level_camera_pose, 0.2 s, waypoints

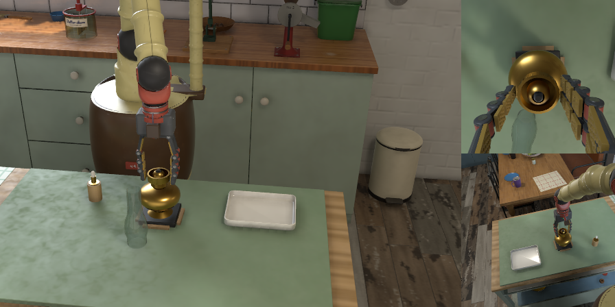R -171 768 1293, 0 100 1, 100 0 -7, 67. Camera 914, 1 48 88, 100 -2 0
R457692573500600501600500493067

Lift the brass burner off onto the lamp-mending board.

R457692573500600500586500449067
